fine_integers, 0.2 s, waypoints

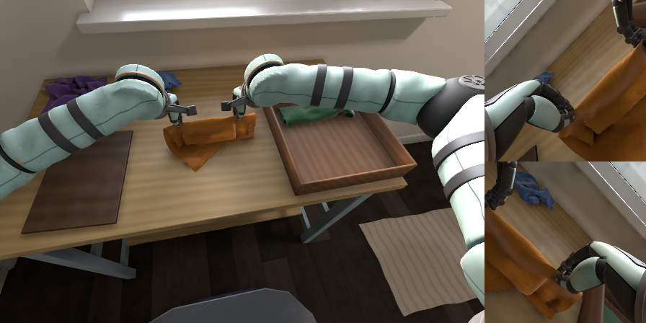R 615 -102 65, -2 8 -100, 100 7 -2, 0, tips 13 36 103, 18 47 104, 3 47 104. L 612 59 64, -2 -8 -100, -100 4 1, 0, tips 13 -37 102, 18 -48 104, 4 -46 103. Base. Camera 200 -16 492, 53 -14 -84, -18 -98 5
61478,-10232,6473,-20956,-22387,-711,0,1299,3558,10268,1755,4743,10440,298,4684,10421,61202,5884,6440,21246,-22162,741,0,1336,-3670,10190,1762,-4762,10405,366,-4617,10345,0,0,0

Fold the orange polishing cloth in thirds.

62992,-10316,4792,-21073,-22530,-1040,43,1343,4113,10055,1714,4152,10222,317,4460,10324,62834,5876,4859,21346,-22290,1093,0,1361,-4156,9998,1732,-4298,10224,366,-4591,10337,4,-6,-2
